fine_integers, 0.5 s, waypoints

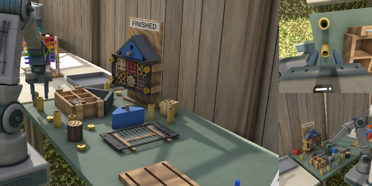R 310 301 72, 0 0 -100, 100 -9 0, 48. Base. Camera -269 -1219 597, 58 76 -30, 80 -60 3
31014,30139,7187,-23185,-21185,3,4825,0,0,0

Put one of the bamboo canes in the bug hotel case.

31015,30116,7173,-23256,-21182,-115,2218,0,0,0
